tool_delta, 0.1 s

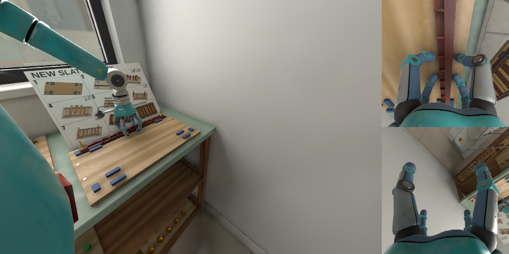R 291 -62 144, 0 100 0, -74 0 67, 126, tips 0 -73 123, 72 0 123, 0 72 123, -72 0 123. L -271 308 476, -1 100 0, -100 -1 -5, 51, tips 0 32 123, 33 0 123, 0 -32 123, -32 0 123. Base. Head 42 32. Camera 333, 0 53 85, 100 0 0

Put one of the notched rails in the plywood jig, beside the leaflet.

R500500500 L500500500500500500503t500500500i500500500m500498500r499500500 B500500500
